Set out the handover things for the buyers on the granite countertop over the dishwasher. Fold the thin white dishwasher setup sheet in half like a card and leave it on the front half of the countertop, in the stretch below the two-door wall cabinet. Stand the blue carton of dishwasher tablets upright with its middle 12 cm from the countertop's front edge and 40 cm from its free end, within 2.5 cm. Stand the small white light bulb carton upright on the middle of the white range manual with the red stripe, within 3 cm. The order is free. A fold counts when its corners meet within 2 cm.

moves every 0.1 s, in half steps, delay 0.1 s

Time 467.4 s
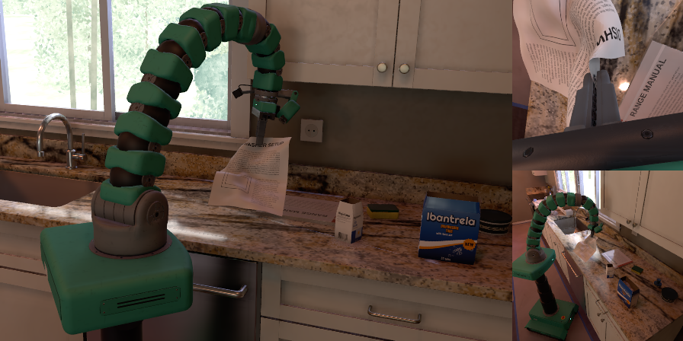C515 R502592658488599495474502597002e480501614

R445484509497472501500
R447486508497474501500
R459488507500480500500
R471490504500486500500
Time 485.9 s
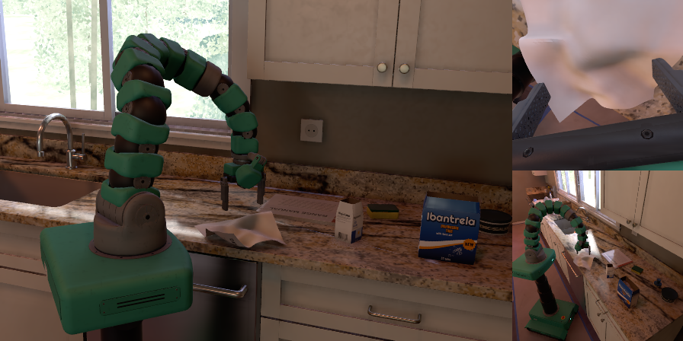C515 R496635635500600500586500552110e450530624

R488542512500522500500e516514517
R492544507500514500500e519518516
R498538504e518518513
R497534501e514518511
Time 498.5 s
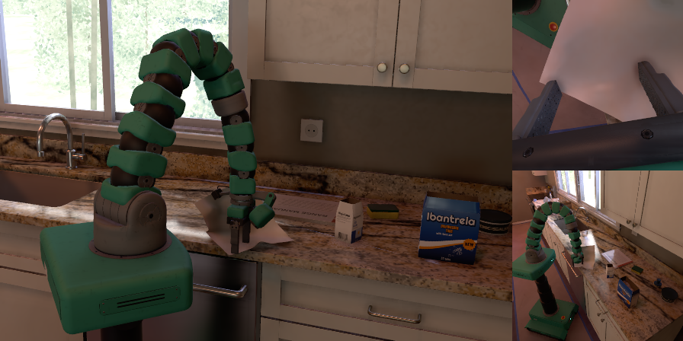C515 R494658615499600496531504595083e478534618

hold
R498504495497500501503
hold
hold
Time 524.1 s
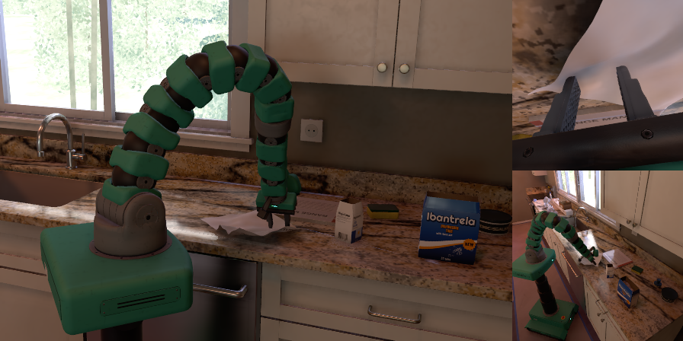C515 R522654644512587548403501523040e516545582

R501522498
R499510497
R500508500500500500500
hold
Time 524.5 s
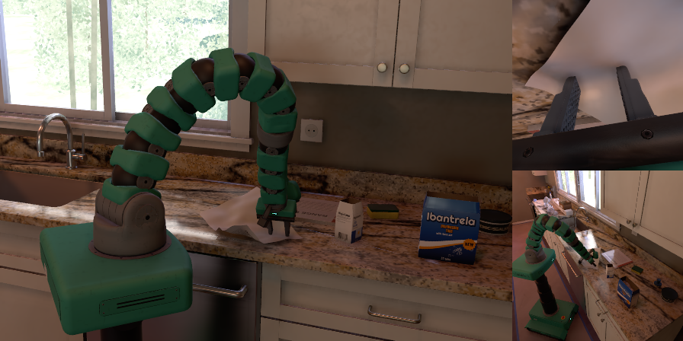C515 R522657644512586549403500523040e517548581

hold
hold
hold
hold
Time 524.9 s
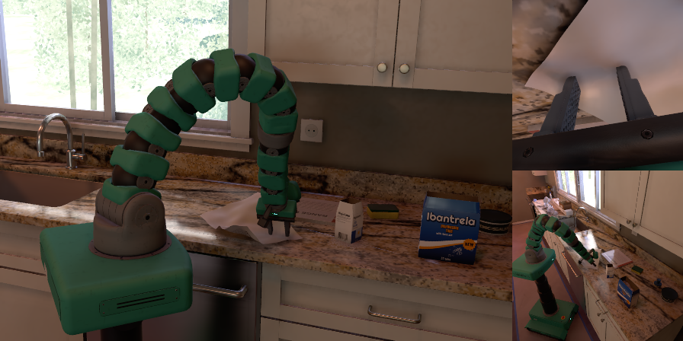C515 R522657644512586549403500523040e517548581

hold
hold
hold
hold
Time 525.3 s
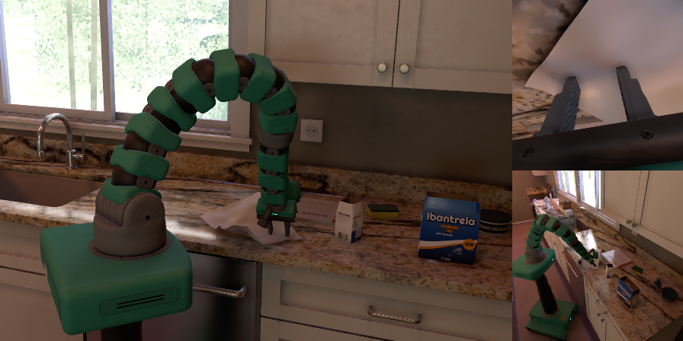C515 R522657644512586549403500523040e517548581

hold
hold
hold
hold
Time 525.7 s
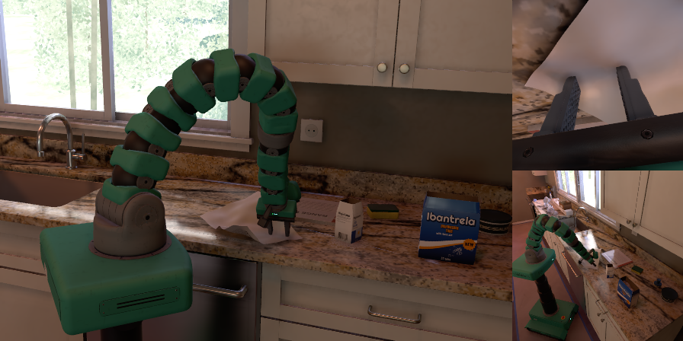C515 R522657644512586549403500523040e517548581

R504508502498504499500
R507508503498510499500
R513508506498516499500
R514506509498518499500
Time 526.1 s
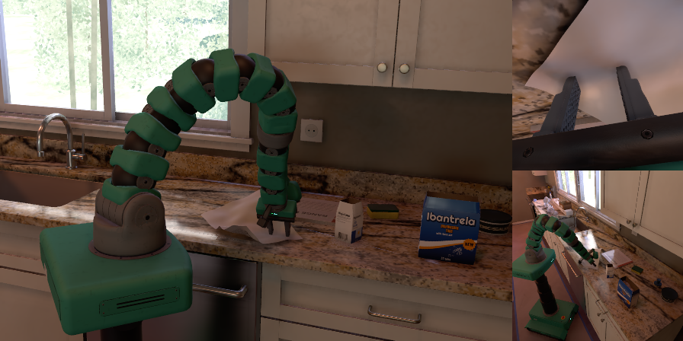C515 R523657644514586549404500528040e517548582

R514506509498518499500
R514506507498518499500
R514506507499518497500
R514506507501518498500
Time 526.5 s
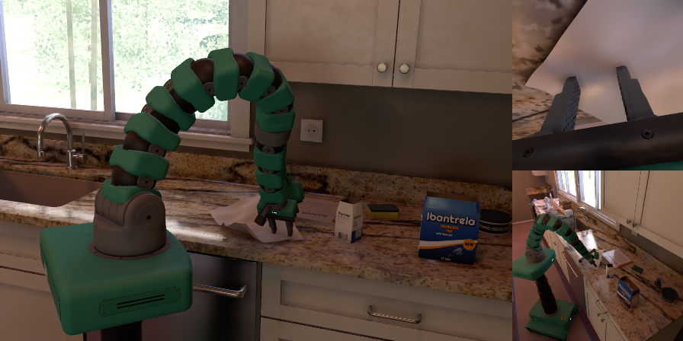C515 R525657645520587546408500540040e515548585

R514506507500520500500
R516506508498520499500
R515506510498518499500e499510515
R514506509501518498500e499516511
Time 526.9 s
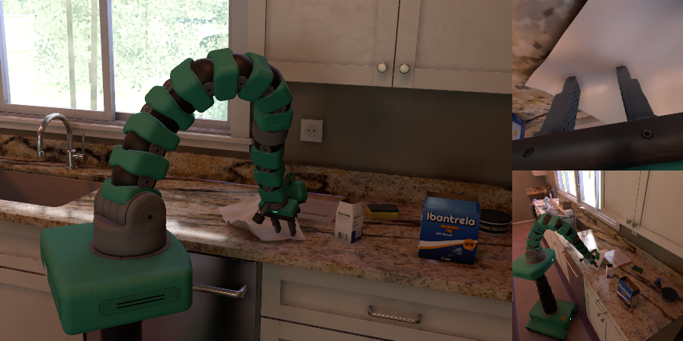C515 R528657646526587542415500552040e514548588

R513506511501518498500e498512514
R513506511498518499500e496508522
R514506511498520499500
R516506512501520498500
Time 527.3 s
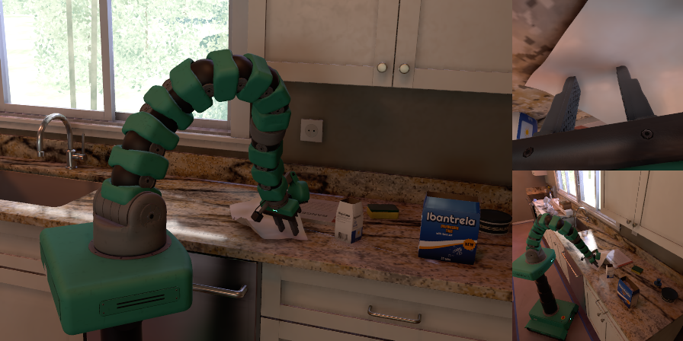C515 R530657648531587539422500563040e513549591

R516506512501518498500
R516506512500518500500
R515504514498518499500
R515504514498518499500
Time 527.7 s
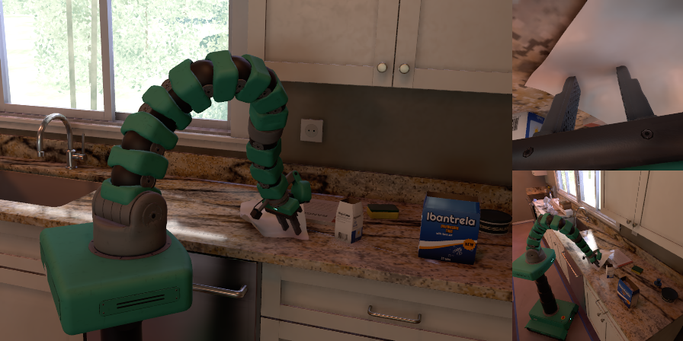C515 R533657650536587534431500573040e511549596

R514504513501518498500
R513504511501520498500
R514504509500520500500
R514504511500518500500
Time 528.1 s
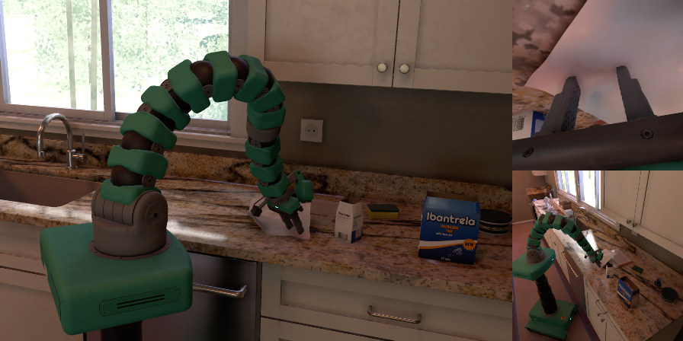C515 R536657652541587529442500581040e509549601

R514504511501518498500
R512504512501518498500
R511504510500516500500
R507504508500512500500
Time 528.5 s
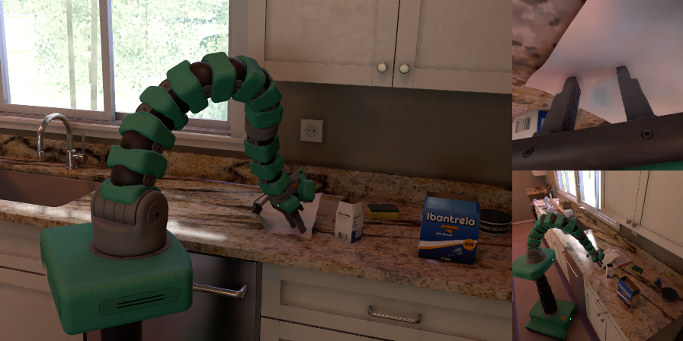C515 R538657654544587523453500588040e508549607

R505504504500508500500
R503504504
hold
hold
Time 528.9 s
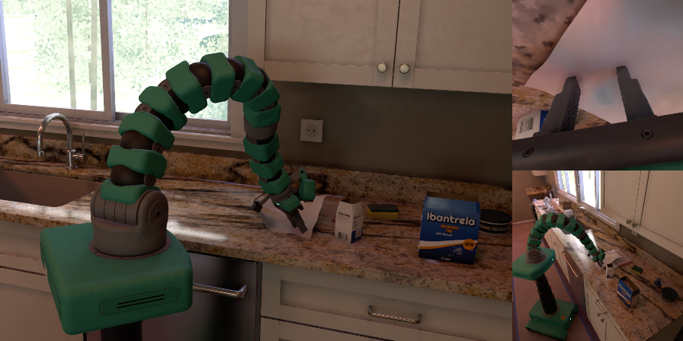C515 R539657654545587521457500590040e507549608

hold
hold
hold
hold
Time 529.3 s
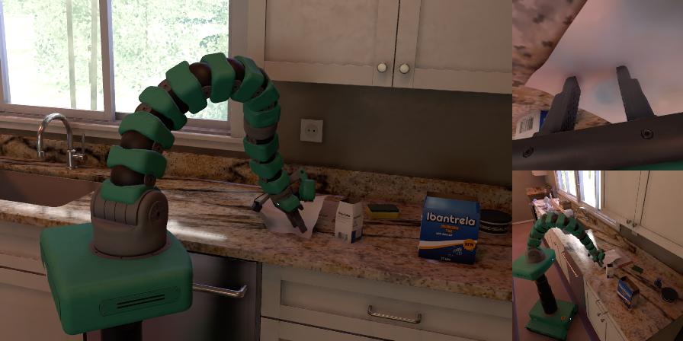C515 R539657654545587521457500590040e507549608

hold
hold
hold
hold
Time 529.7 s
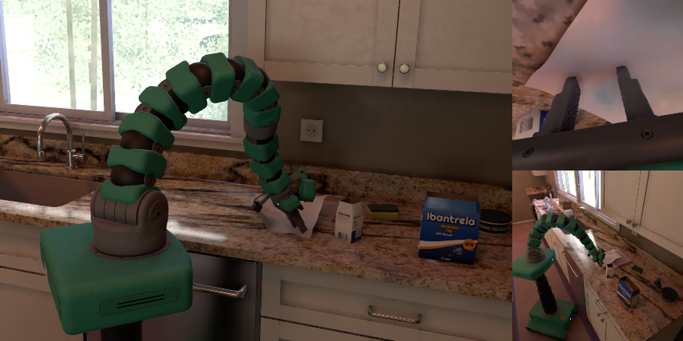C515 R539657654545587521457500590040e507549608

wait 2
Re499500511
R501502503
R501504503500500500500e490494526
R501502503e486490533
Re485490531
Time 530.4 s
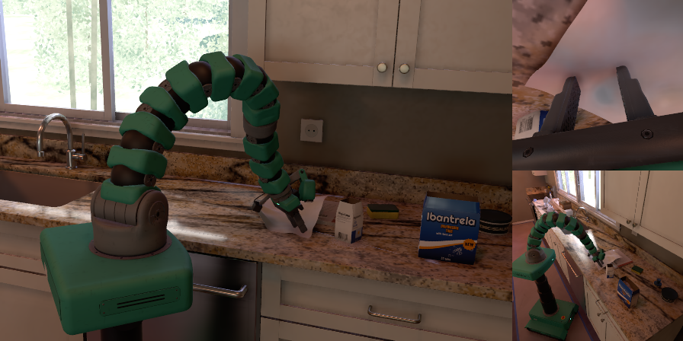C515 R539657654546586521457501590040e506548611

Re486494529
R498504504e484494528
Re484498528
Re483498525
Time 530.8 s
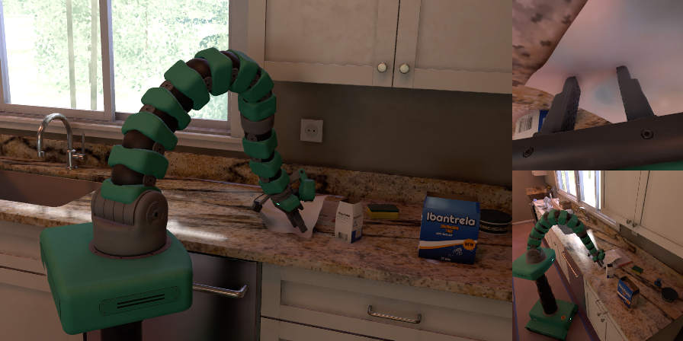C515 R539657654546586521457501590040e502545618

Re483500527
Re484500524
R496504503e483500521
R496504503499498502500e483502521
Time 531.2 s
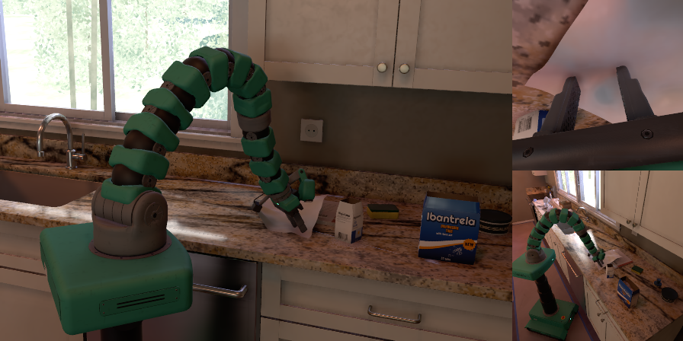C515 R539657654546586521457501590040e498544622

Re484502519
R504504497e492504512
R513504491e505506503
R519504487e513506495
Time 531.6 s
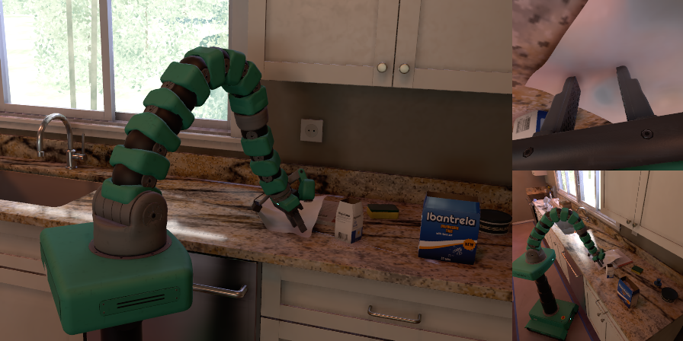C515 R540657654546586521457501590040e496544624

R519504487e518506491
R514496489e510500494
R507486495e496492500
R502474501e481484507
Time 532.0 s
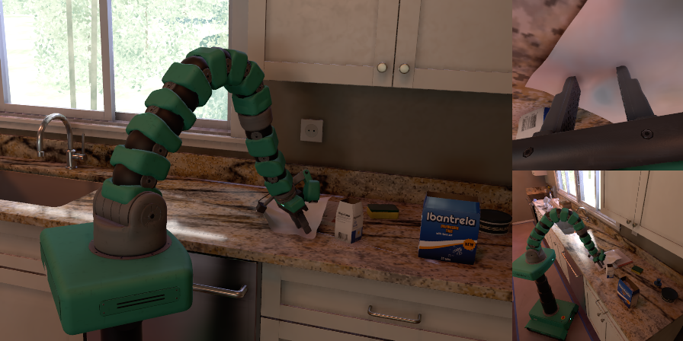C515 R543657652545587521457501590040e497543623

R497466501500498500500e473476505
R491456505498490504500
R488446507497482505500
R483434507497474507500
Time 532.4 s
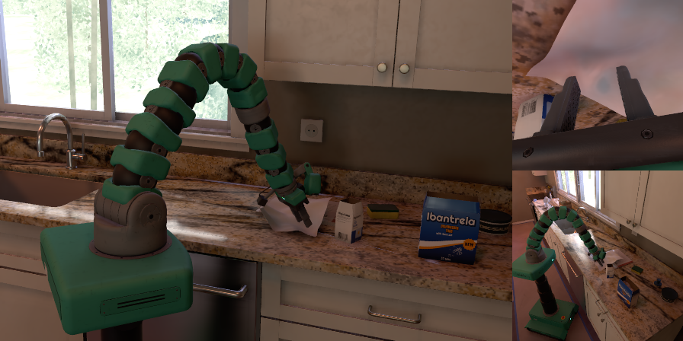C515 R542649652543587522453501588040e490536623

R480422508494468508500
R479422512493466510500
R477436516491464509500
R480452519491464509500
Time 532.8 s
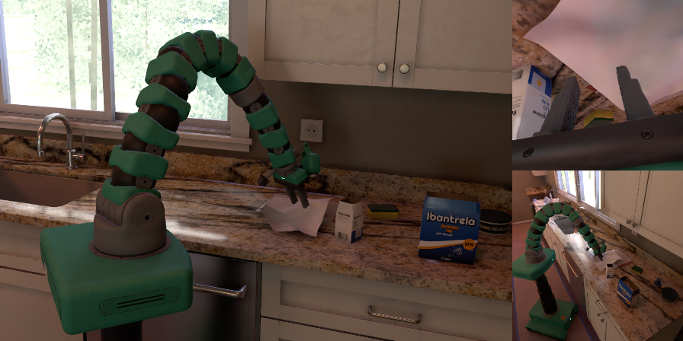C515 R538634655533590527434501575040e481527621

R478466523491464509500
R479472525491464509500
R478474527492464507500
R479476521492468507500
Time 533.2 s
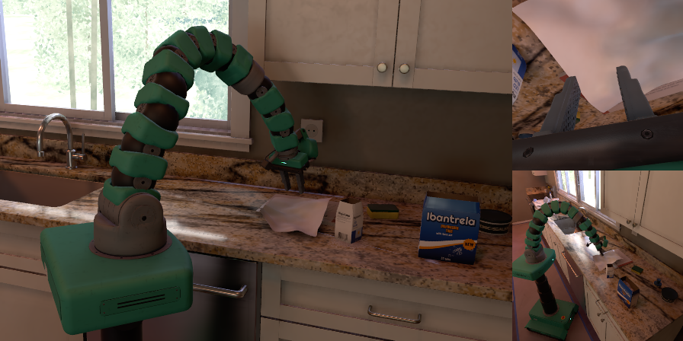C515 R534627660521594527416502555040e481524621

R482478520492472507500
R486482515495476506500
R490488511497482505500
R497490507
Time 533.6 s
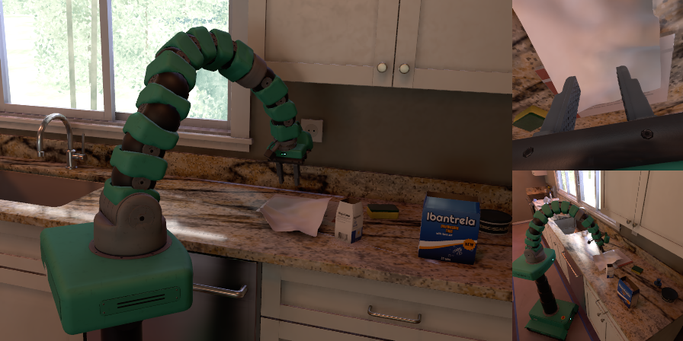C515 R531623664512596525407501538040e482522622

hold
hold
hold
R498498499500498500500
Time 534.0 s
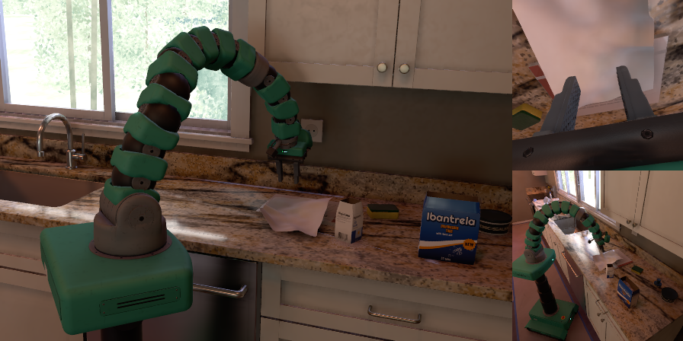C515 R530622664510596526407500536040e483522622

R498498499
R499502502498500499490
R502514510495500502500
R509530518492500503500
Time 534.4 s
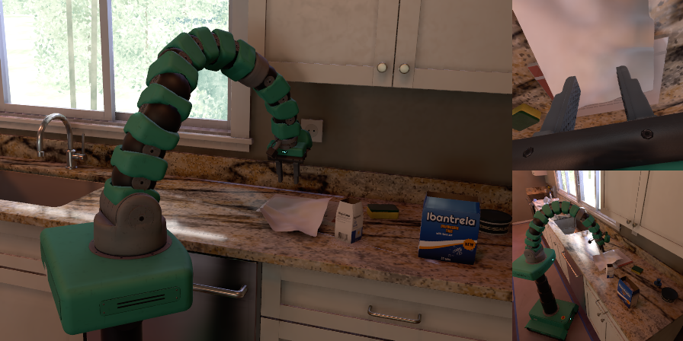C515 R530623665510596525406501535035e483523622

R518550527488500506500
R518562531484500506500
R513572524480500508500
R508570515480500508500
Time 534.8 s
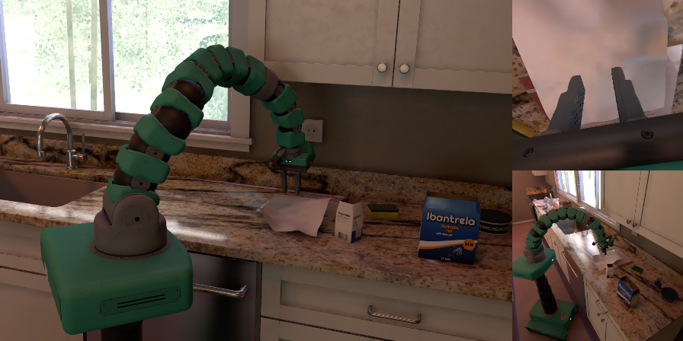C515 R534637671505599511406501535030e493538630

R505562503483502507500
R501554498488502506500
R499542497494500504500
R501530498
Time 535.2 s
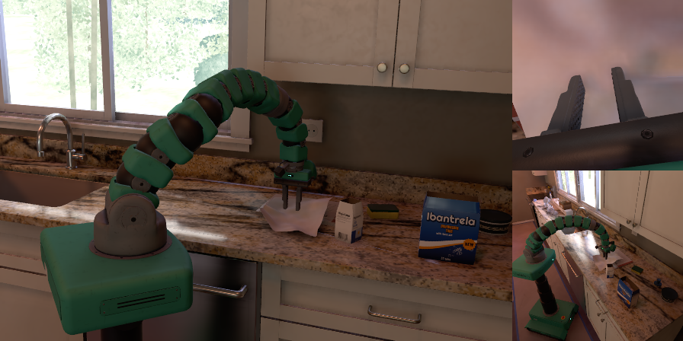C515 R534650671500600500406501535030e502550633

R500524500
R499522502
R499524502
R498522499
